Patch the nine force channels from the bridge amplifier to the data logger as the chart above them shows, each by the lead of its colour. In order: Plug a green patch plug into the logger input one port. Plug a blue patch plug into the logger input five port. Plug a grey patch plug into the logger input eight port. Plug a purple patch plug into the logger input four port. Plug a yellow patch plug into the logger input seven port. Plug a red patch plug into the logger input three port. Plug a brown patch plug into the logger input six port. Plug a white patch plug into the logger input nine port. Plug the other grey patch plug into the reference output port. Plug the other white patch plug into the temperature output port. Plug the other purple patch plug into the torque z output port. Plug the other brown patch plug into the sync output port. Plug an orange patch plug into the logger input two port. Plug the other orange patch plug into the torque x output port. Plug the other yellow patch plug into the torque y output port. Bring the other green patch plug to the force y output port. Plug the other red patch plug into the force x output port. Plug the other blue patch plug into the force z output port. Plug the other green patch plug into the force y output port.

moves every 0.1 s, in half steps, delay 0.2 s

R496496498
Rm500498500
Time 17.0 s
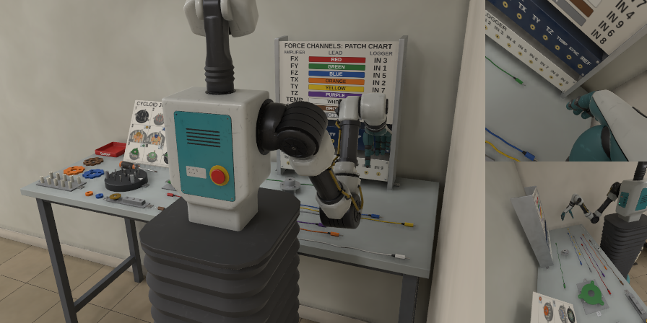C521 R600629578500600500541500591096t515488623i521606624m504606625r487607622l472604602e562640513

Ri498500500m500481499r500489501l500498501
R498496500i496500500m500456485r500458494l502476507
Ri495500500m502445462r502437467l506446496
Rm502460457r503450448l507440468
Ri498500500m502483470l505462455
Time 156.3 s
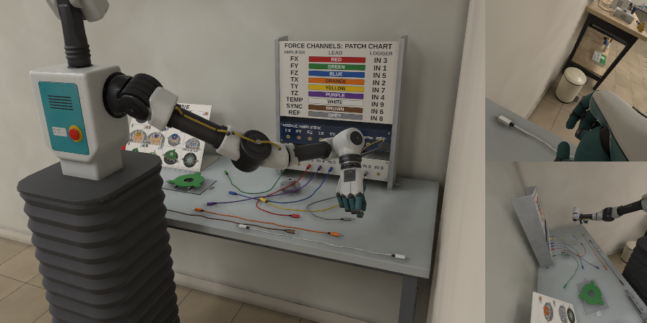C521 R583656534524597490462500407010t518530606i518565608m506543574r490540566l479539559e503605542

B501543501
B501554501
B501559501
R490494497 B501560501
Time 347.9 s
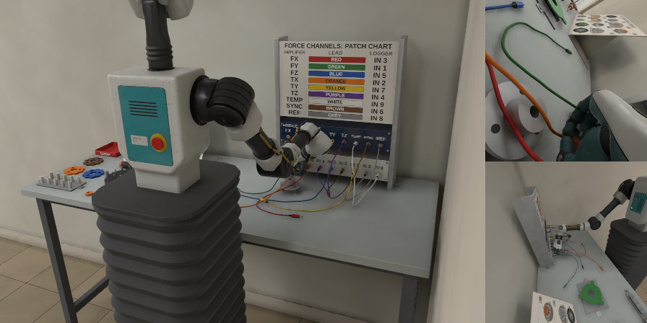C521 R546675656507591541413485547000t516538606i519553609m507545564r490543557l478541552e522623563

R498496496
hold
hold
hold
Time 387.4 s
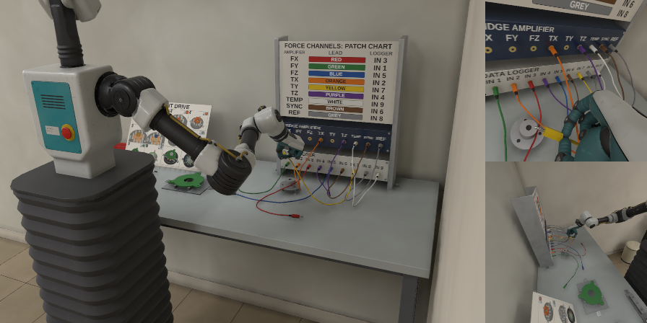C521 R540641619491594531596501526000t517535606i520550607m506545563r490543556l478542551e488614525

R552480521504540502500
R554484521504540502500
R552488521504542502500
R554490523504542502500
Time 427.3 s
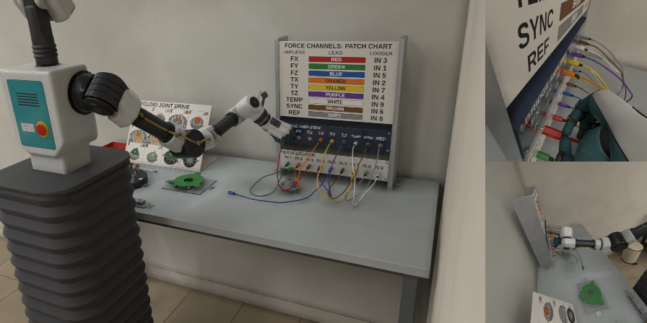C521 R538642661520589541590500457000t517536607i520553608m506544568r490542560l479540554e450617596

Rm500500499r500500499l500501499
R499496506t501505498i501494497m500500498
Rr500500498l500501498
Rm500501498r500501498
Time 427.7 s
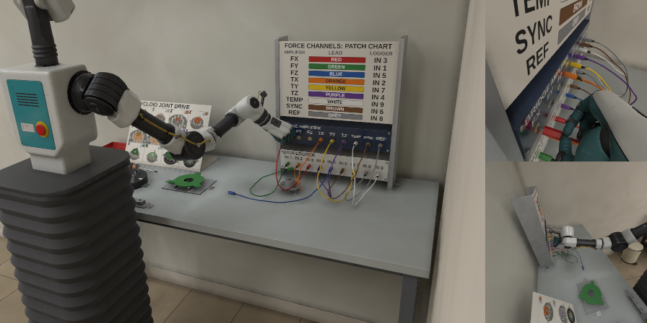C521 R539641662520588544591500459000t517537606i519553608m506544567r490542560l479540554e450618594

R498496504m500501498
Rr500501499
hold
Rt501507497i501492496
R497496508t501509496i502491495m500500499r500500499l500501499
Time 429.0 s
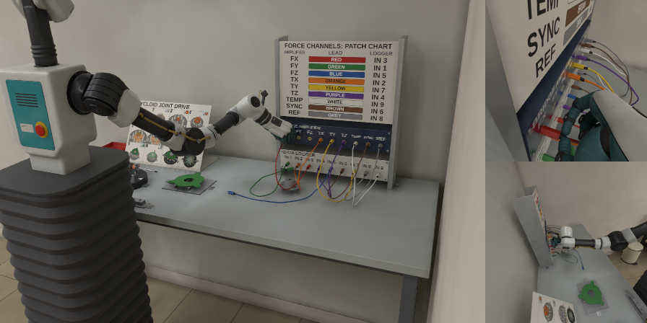C521 R539641664520588543591500459000t518536607i521553609m506545563r490543557l478542551e450615598

hold
R499496512
R496496502
R496498496
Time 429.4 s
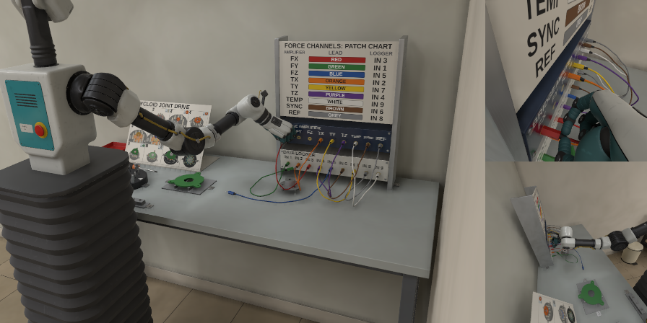C521 R539641664520588543591500459000t518536607i521553608m506545563r490543557l478542551e450615598

R493498495
hold
hold
hold
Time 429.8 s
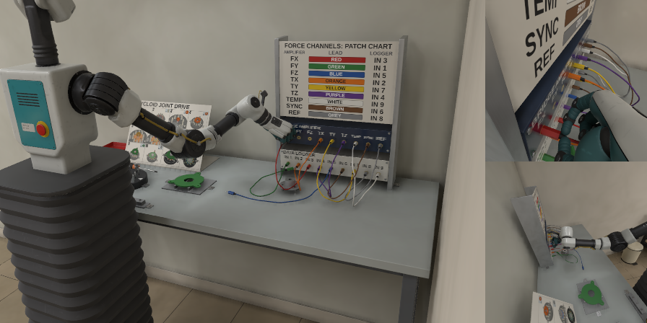C521 R539641663520587544591500459000t518536607i522553609m506545563r490543557l478542551e450617596

R496498502t500508495i499491494
R498498504t500502498i498498496m500499504r500499502l500499501
Rt500496500i498507498m500501507r500498507l501499504
Rt500493500i499511499m500499510r500498508l501498505
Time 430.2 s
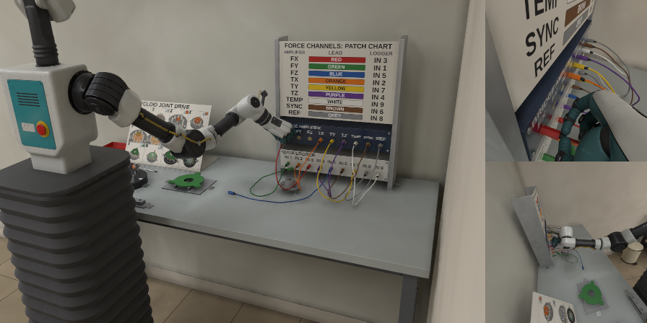C521 R539641664520587544591500459000t517536607i520553609m506545563r490543557l478542551e450617596

R498496500t500492501i498511501r500499506
Rt500496500r500499503
Ri499502500l500500502
hold
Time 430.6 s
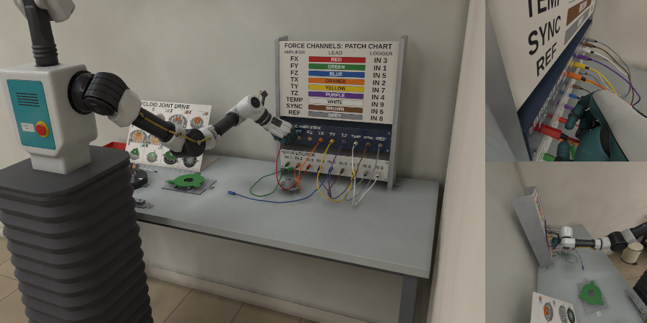C521 R539642664520588544591500460010t518529607i518565608m506543574r490540565l479540556e450616597

R496494498l500500502
R493486493
R489476487
R484464477500498500500l500499501
R475460470500496500500
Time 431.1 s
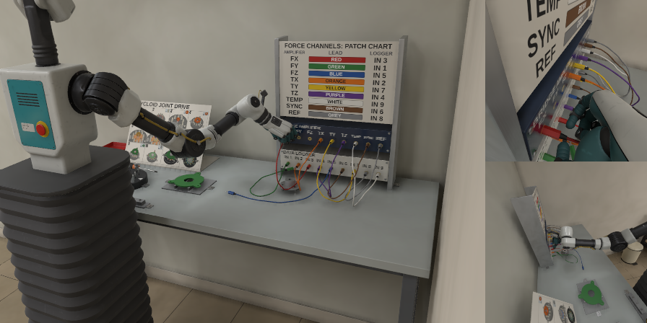C521 R539640663520587544591500459010t518529606i518565608m506543574r490540566l479540559e450617596

R464462461498488500500
R454468456496478498500
R446478457494466499500
R444486461492460499500
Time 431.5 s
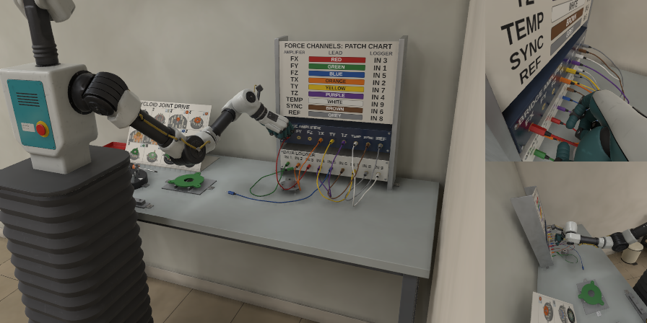C521 R534634657518588545593499464010t518529606i518565608m506543574r490540566l478539560e451621590

R447494467492458499500
R449500470492458499500
R451506472492458499500
R454510476492458499500
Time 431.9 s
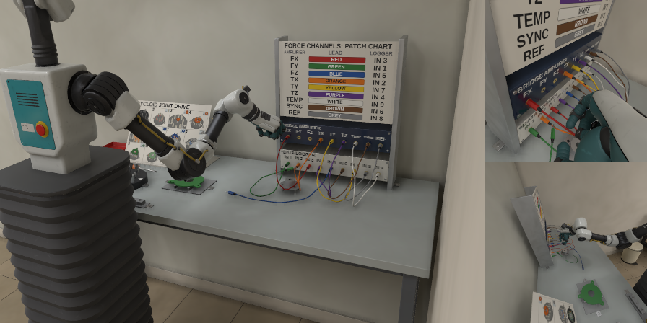C521 R523632650508590543599497489010t518529606i518565608m506543574r490540566l478539560e452627576

R454514476494458499500
R456518478494458499500
R456522478494458499500
R456524480492458499500
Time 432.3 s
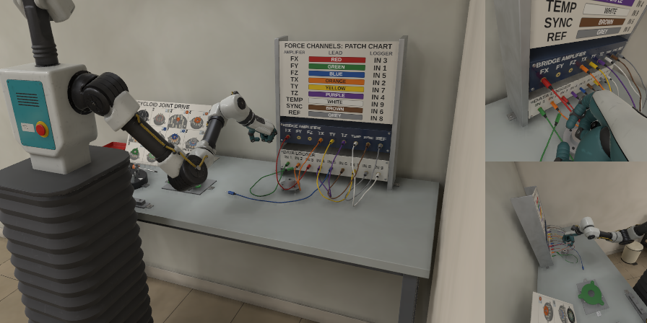C521 R514635645497592539598495517010t518529606i518565608m506543574r490540566l478539560e454628561

R456528480492460499500
R456532482492460499500
R456536484494460499500
R456542484494458499500
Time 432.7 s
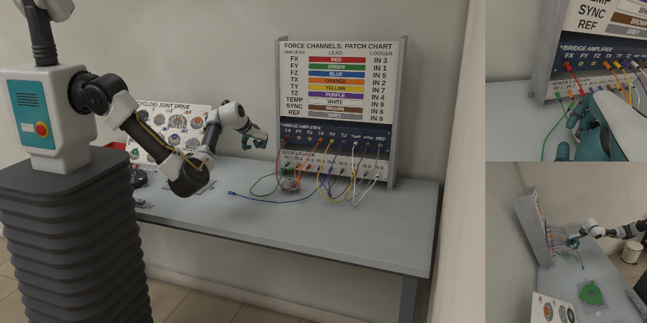C521 R506641641489594532590496544010t518529606i518565608m506543574r490540566l478539560e457626546

R454548482494458499500
R454556482492460499500
R452568482492460499500
R452582482494462499500
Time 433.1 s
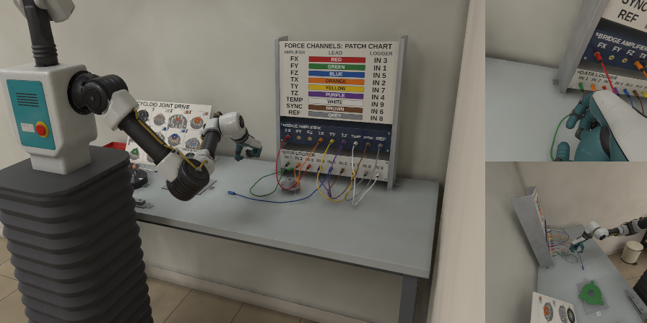C521 R497650637482595524574497567010t518529606i518565608m506543574r490540566l478539560e458623536

R458590484496470498500
R469586489498482498500
R481574494498492500500
R490554497
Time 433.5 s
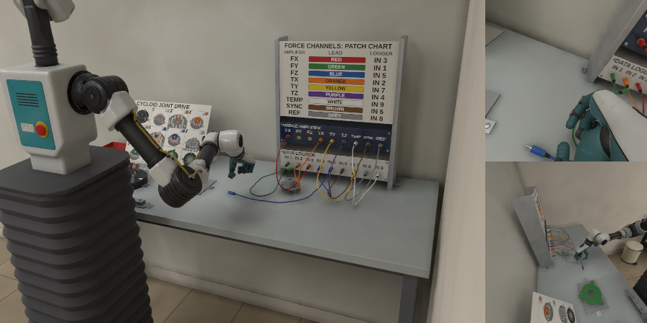C521 R489667633479597515556500583010t518529606i518565608m506543574r490540566l478539560e452626532

R496528500
R498508500
hold
R498498500
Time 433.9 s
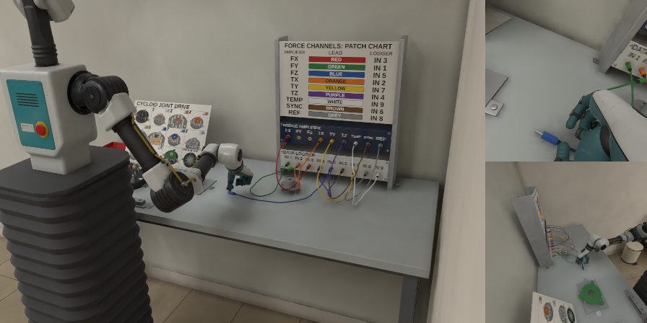C521 R487676632478597514555500584010t518529606i518565608m506543574r490540566l478539560e446631534

hold
R498504502
R498516502500502500500
R498528502500504500500
R498532502
R498528502500502498500
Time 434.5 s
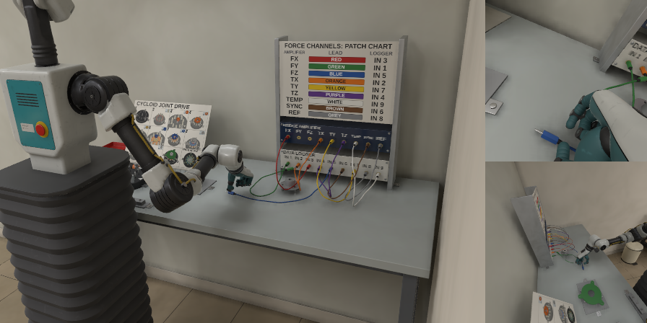C521 R487678632478597514555500583010t518529606i518565608m506543574r490540566l478539560e445632535

R498520502
R498510500
R498504500
hold
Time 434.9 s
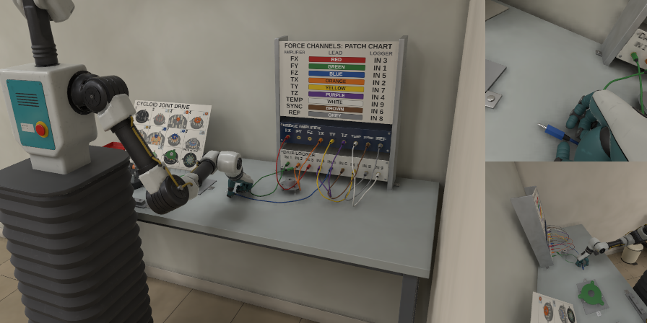C521 R487684633479597515556500583010t518529606i518565608m506543574r490540566l478539560e442634537

hold
Rt500505500i500495500
hold
hold
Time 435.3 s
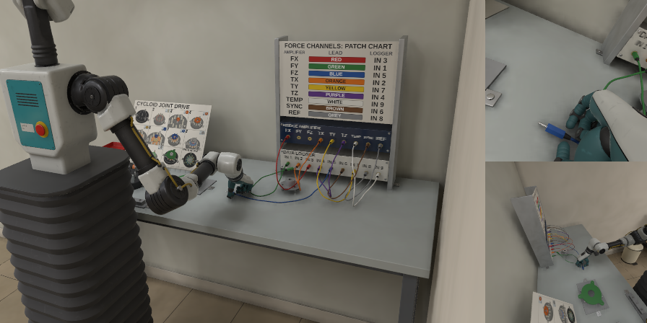C521 R487685633479597515556500583010t518530606i518565608m506543574r490540566l478539560e442635537

Ri501495500
Ri501495500
Rt500501500i501495500
Rt500502500i500495500
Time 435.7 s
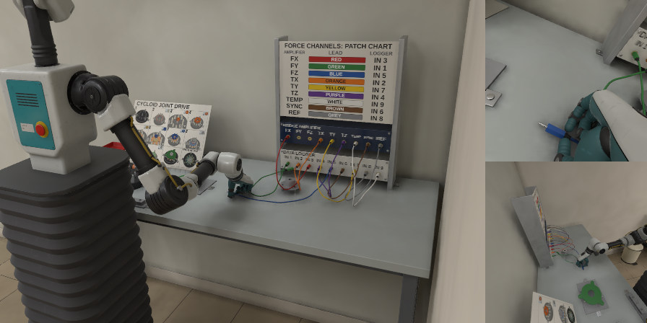C521 R487685633479597515556500583002t518534606i518559608m506543574r490540566l478539560e442635537

Rt500503500i500495500
Rt500499500i500499500
Rt500503498i500498498m500500499r500501499l501501499
Ri501497497m500500497r500500497l501500497
Rt500506498i501495498l501500497
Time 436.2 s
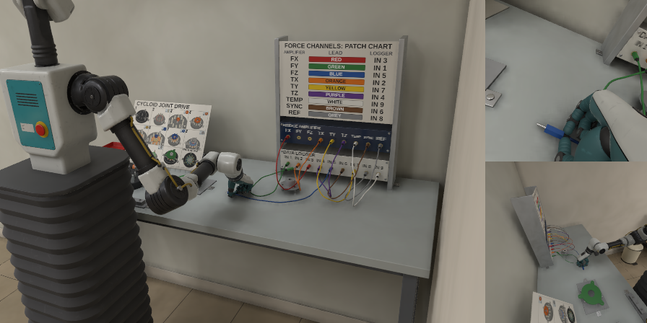C521 R487684633479597515556500583000t518535606i519554608m506543574r490540566l478539560e442635537

Ri501495498m500500497r500500497
Rt501506498i501494498m500500497r500500497l500500498
Rt501507497i501493497m500500497l500500498
Rt501508496i501493496m500500497r500500497l500501498
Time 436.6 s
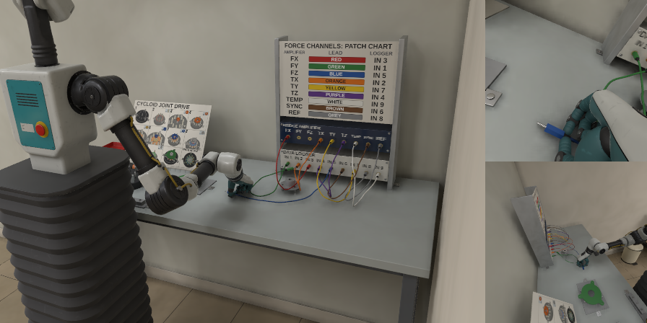C521 R487685632479597515556500583000t518536606i519554607m506543571r491540563l479539557e441635537

R500488502m500500497r500500497l501501498
R500468502i502493496m500500497l500501498
R504442502t500507497i501494497m500500497r499501498l500501498
R508418501500502500500t500504498i500496498
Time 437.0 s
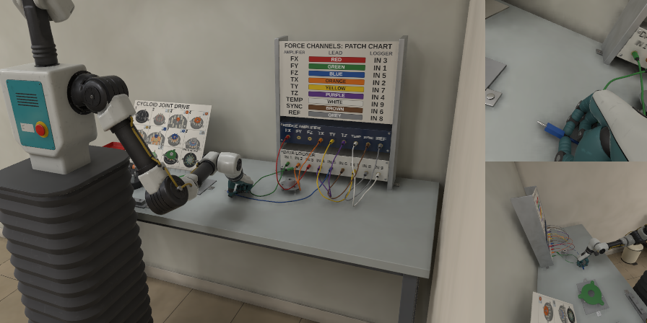C521 R487684632479597514556500583000t518536606i519553607m506544566r491540559l479540554e442634536

R520400502500508500500t500503499i499497499m500501499r499502499l500501499
R533392505502516502500
R545392506502524502500m500501501
R553404505504532502500t501504498r500501501l500500501
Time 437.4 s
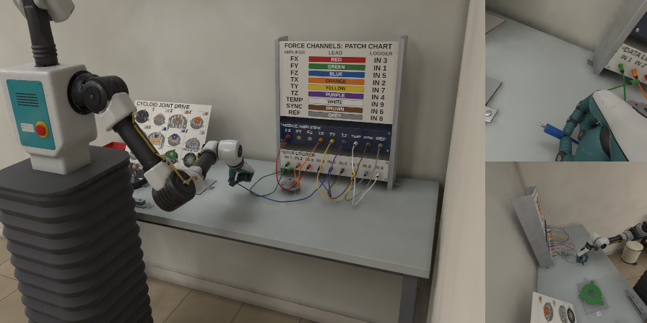C521 R489671632479597515558500581000t517537606i519553608m506544564r490541557l479541552e449629533

R559418507504538500500
R559434507504540500500
R557446507504542502500
R555454505504542502500
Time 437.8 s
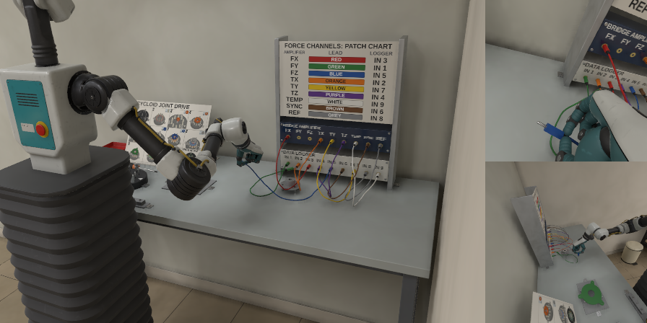C521 R501650634483596522576498565000t517537606i519553608m506545565r490542558l478541553e461619533

R555462505504542500500
R557468507504542500500
R555474507504542500500i501496498
R553476507506540499500t501505498i501495497r500500499l501500499
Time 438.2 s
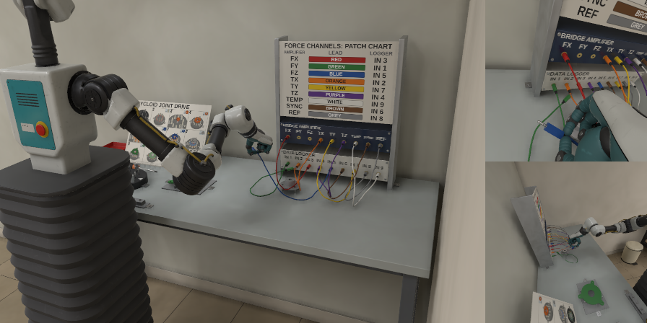C521 R513642635489595529591498541000t517537606i519553608m506545565r490542558l478541553e462620541

R553480507506540499500t501506497m500500499
R555482509504542500500t501505498m500500498r500501498l500500499
R555486509504542500500t500506497
R555488511504542500500i501494496l500500499
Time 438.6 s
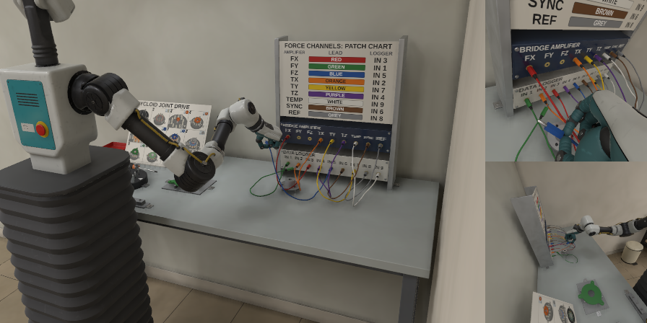C521 R523639636496594534598497518000t518537606i519553608m506545565r490542557l479541552e461622549

R557492511504540500500t501507497i502493496
R559492513504542500500t501508496i502492495
R562494516504542500500
R564494520504540500500
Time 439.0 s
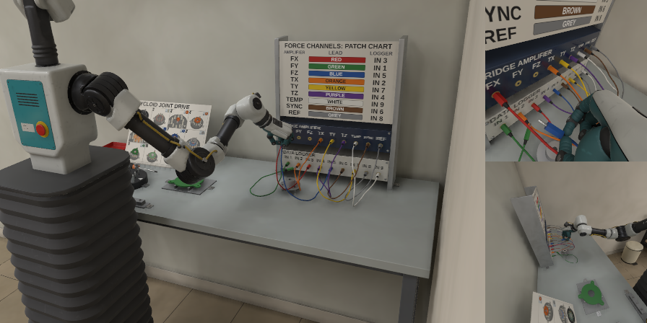C521 R535637638506593537600498490000t517537606i519553608m506545563r490543556l478541551e460623564

R564498524504536500500i498493496
R561502529504530500500
R549514530502522500500
R535530529502512498500
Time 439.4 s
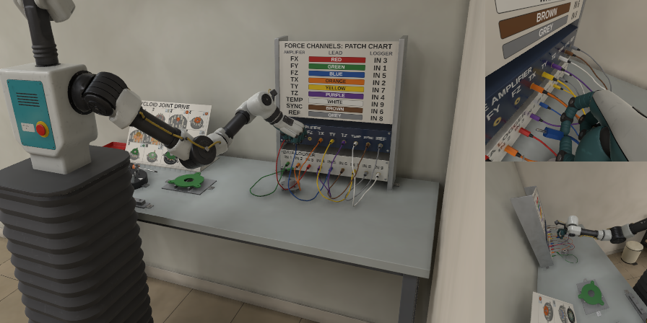C521 R550637643515592537592500462000t517537606i523552608m506545563r490543556l478541551e461614585

R522538522
R512536517
R505522510
R498510504i498494496
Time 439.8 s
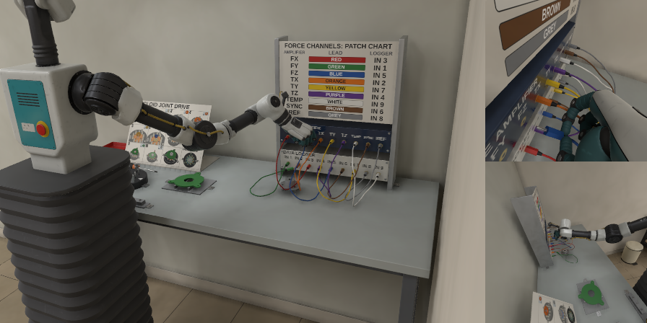C521 R556642648518592536589500455000t517537606i522552608m506545563r490543556l478541551e461608593

R496500498500500500500t502505498i498496498
Rt501504499m500500501
Rt501504498r500499501l501500501
R498496498m500500502
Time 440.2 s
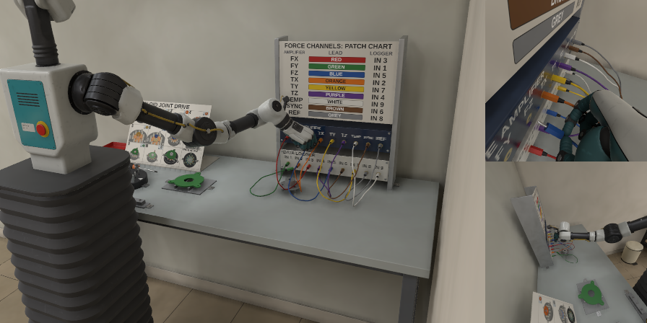C521 R557646650518591536589500455000t517537606i519553608m506545563r490543556l478541551e460607595

R500498504500498500500
R505502510500494500500
R503500512
R501498510
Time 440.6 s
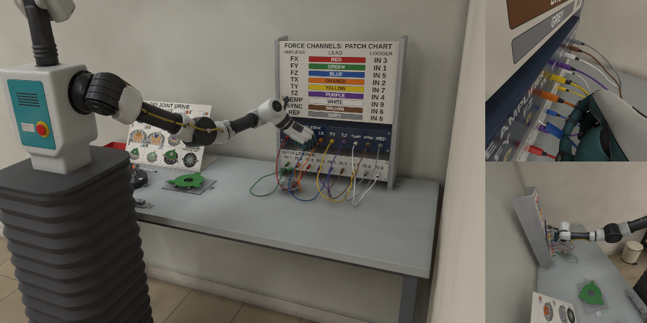C521 R558646650518591536590500455000t517537607i520553609m506545565r490542557l479541552e460606596

R499496508t501505498r500500501l500500501
R499496506
R498490502502498498500t501506497i501494496
R498484500504498498500m500500499r500501499l500500499
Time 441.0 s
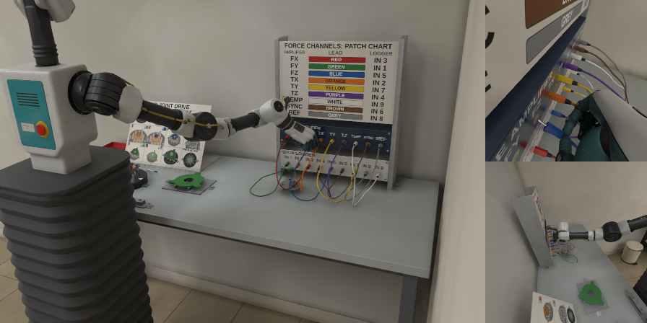C521 R559646652517592536590500457000t517537607i519553609m506545565r490542557l479541552e461603598

R498480496506498497500t501507496i501493495m500500498r500501498
R496480496506498497500t501507497i501494496
R496480496506498497500t501506497
R494480499506498497500t501505498i500495497
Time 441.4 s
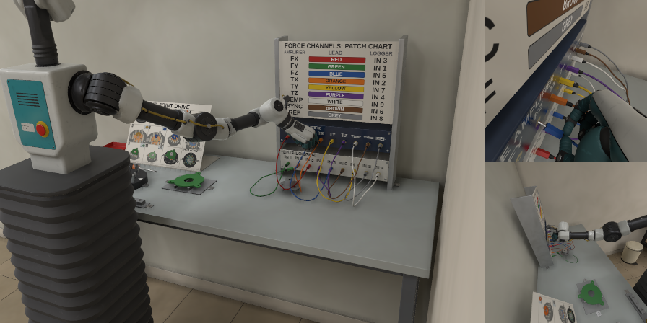C521 R559645652518590539591500458000t517537607i519553608m506545564r490543557l478541552e461605596

R496480500508498495500t501506497i500494496
R496480502508498495500i500493496
Rt502508496
R498492502i502492495
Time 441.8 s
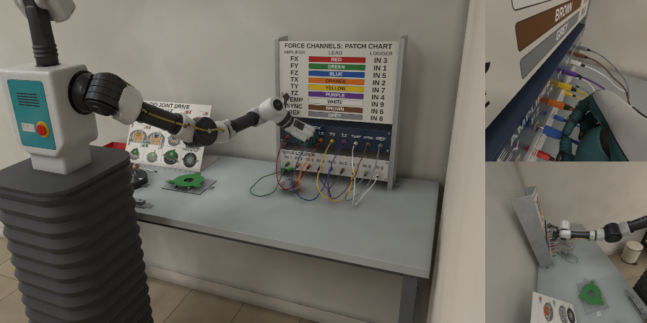C521 R559642652519589542591500459000t517537607i519553609m506545563r490543556l478541552e461607594

Rt502509495i502491494
R498496504l500501499
R499496506
hold
